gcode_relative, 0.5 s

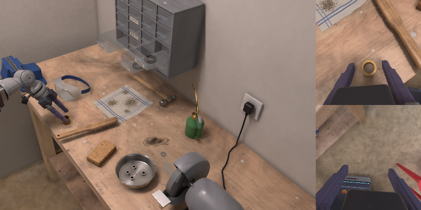R 793 -169 11, 0 0 -100, 0 -100 0, 80. L 351 569 46, 50 14 -85, 27 -96 0, 54. Camera 811 -403 995, -5 76 -65, 99 11 5

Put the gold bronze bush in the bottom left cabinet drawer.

T2 G91 G1 X1.9 Y0.3 Z-15.0 A-2.1 B7.9 C-0.2 S54.3
